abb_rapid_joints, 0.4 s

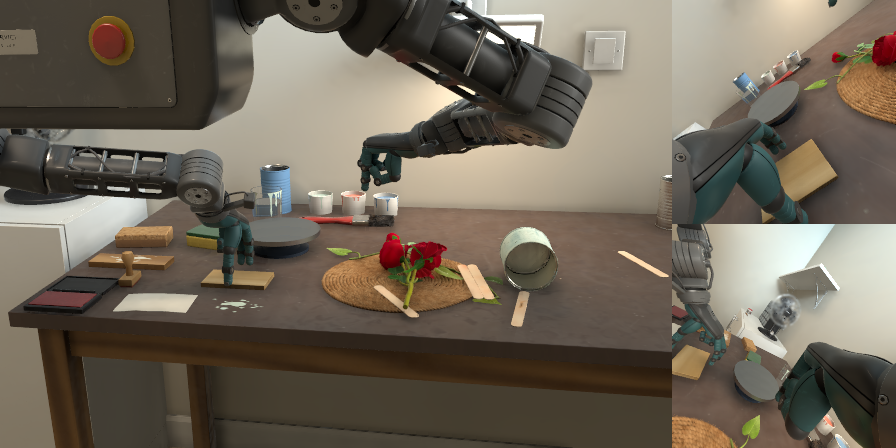R joints 35 55 -51 85 126 -42 -78, 568 -227 159, 20 40 -89, 39 80 45, 0, tips 21 44 80, 18 47 124, 6 43 75, -10 40 66. L joints 38 23 -83 99 3 -76 82, 442 0 29, 1 0 -100, -100 2 -1, 87, tips 15 4 125, 24 -97 125, 7 -98 125, -10 -40 66. Torso joints 405. Base. Camera -791 -404 502, 94 17 -29, 17 -99 -2
T_ROB_R: MoveAbsJ [35.3,54.8,-51.3,84.6,126.0,-41.5,-77.9], vmax, fine, tool0;
T_ROB_R: g_MoveTo 0.0;
T_ROB_R: Set_thumb [21.3,43.8,80.3];
T_ROB_R: Set_index [17.6,47.4,124.4];
T_ROB_R: Set_middle [5.9,43.2,74.8];
T_ROB_R: Set_ring [-9.7,40.1,65.8];
T_ROB_L: MoveAbsJ [37.6,23.2,-82.6,99.4,3.2,-75.7,81.9], vmax, fine, tool0;
T_ROB_L: g_MoveTo 87.0;
T_ROB_L: Set_thumb [15.1,4.4,124.5];
T_ROB_L: Set_index [23.9,-97.4,125.1];
T_ROB_L: Set_middle [6.5,-98.0,125.0];
T_ROB_L: Set_ring [-10.2,-40.1,66.3];
Set_torso [405.5];
Set_base [0.0,0.0,0.0];

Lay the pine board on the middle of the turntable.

T_ROB_R: Set_thumb [21.3,43.9,80.0];
T_ROB_R: Set_index [16.9,48.2,124.3];
T_ROB_R: Set_middle [5.9,43.2,74.7];
T_ROB_R: Set_ring [-9.7,40.1,65.7];
T_ROB_L: MoveAbsJ [37.6,22.9,-83.5,97.9,2.6,-74.2,82.8], vmax, fine, tool0;
T_ROB_L: g_MoveTo 87.3;
T_ROB_L: Set_thumb [15.3,4.7,124.5];
T_ROB_L: Set_index [23.8,-97.6,125.1];
T_ROB_L: Set_middle [6.8,-97.8,124.8];
T_ROB_L: Set_ring [-10.2,-40.1,65.6];
Set_base [0.0,0.1,0.0];
